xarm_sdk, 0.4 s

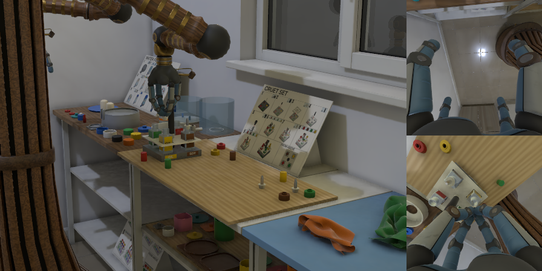R 454 -6 200, 0 -1 -100, -100 1 0, 5, tips 0 -11 179, 13 0 179, 0 13 179, -12 0 179. L 111 656 309, 0 0 -100, 66 -75 0, 195, tips 0 110 179, 110 0 179, 0 -110 179, -110 0 179. Base. Camera -547 -2062 698, 48 84 -25, 87 -49 0
right.set_servo_cartesian([454.1, -5.8, 200.2, 179.8, -0.6, -90.4])
right.set_gripper_position(20)
right.move_thumb(0.0, -10.7, 179.3)
right.move_index(12.6, 0.4, 178.8)
right.move_middle(-0.1, 13.4, 179.2)
right.move_ring(-11.9, 0.2, 178.8)
left.set_servo_cartesian([111.0, 655.8, 308.8, -179.8, -0.1, 41.2])
left.set_gripper_position(850)
left.move_thumb(0.0, 109.7, 178.9)
left.move_index(109.7, 0.0, 178.9)
left.move_middle(0.0, -109.8, 178.8)
left.move_ring(-109.8, 0.0, 178.8)
base.move(0.0, 0.0, 0.0)

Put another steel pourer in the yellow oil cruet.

right.set_servo_cartesian([454.6, -6.0, 181.3, 180.1, -0.1, -90.5])
right.set_gripper_position(0)
right.move_thumb(0.0, -0.1, 173.5)
right.move_index(-1.6, -0.5, 170.8)
right.move_middle(0.0, -1.7, 170.8)
right.move_ring(2.0, 0.2, 170.9)
left.set_servo_cartesian([110.7, 654.6, 309.6, -179.8, -0.1, 41.2])
